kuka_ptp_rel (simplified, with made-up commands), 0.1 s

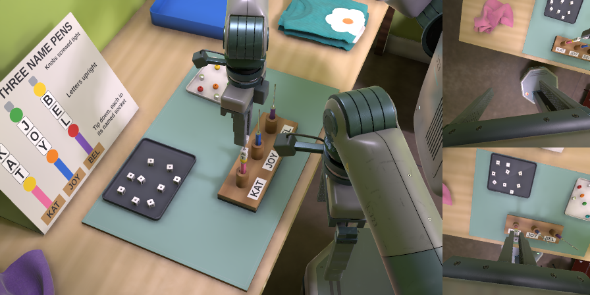R joints 115 18 -105 112 -70 75 -72, 497 -13 194, 0 0 -100, -33 -94 0, 14. L joints 132 62 -94 133 127 -101 73, 363 300 332, 0 0 -100, 0 -100 0, 128. Torso joints 625. Base. Camera 513 771 1098, 2 -64 -77, -100 -3 0

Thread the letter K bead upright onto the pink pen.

R: PTP_REL {A1 -0.57, A2 -0.05, A3 -0.27, A4 0.19, A5 -0.72, A6 -0.32, A7 0.31}
R: GRIP(10.7)
